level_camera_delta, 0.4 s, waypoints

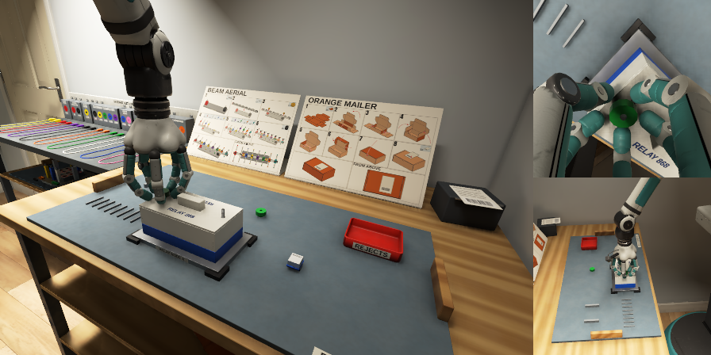R -200 236 472, 0 100 0, 80 0 -60, 35, tips 0 -26 147, 24 -8 146, 15 20 147, -15 21 147, -24 -8 147. Base. Camera 338, 2 38 92, 100 -5 0

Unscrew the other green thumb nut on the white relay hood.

R500500500500495500491t500505500i496501500m497496500r503496500l505502500
